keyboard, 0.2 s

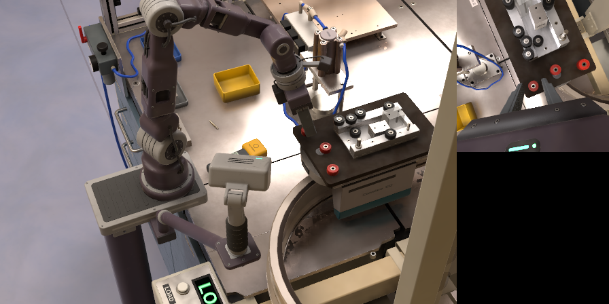R 132 1234 1216, 27 96 5, 19 0 -98, 43. Camera 1457, -3 74 68, 100 4 0

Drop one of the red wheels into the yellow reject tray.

> d1 f10
